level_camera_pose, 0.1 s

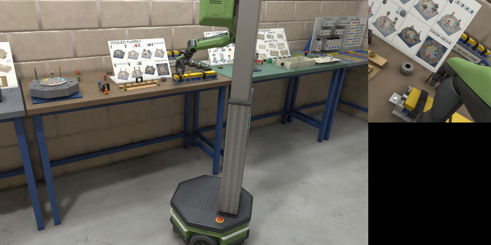R -17 529 2032, -8 100 -2, -50 -2 87, 42, tips 15 8 124, 15 86 125, 6 43 73, -10 40 66. Base. Camera 1472, 1 41 91, 100 -3 0
R496632758492600498450498587042t500500500i500500500m500500500r500500500 B500500500

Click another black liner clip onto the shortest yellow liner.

R496631758492600499450497587042
